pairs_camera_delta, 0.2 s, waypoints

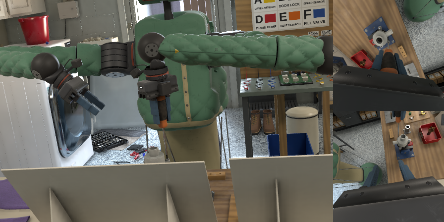R -217 -9 1415, 78 62 7, -14 28 -95, 55. L -13 22 1318, 12 95 27, 81 -25 53, 29. Camera 584, -12 -96 -27

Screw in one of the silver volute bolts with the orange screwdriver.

R: position x=+0 y=+0 z=+0 rotation rx=+0.0 ry=+0.0 rz=+0.0 | L: position x=+1 y=+1 z=+1 rotation rx=+2.8 ry=+27.3 rz=+7.9 grip=-29
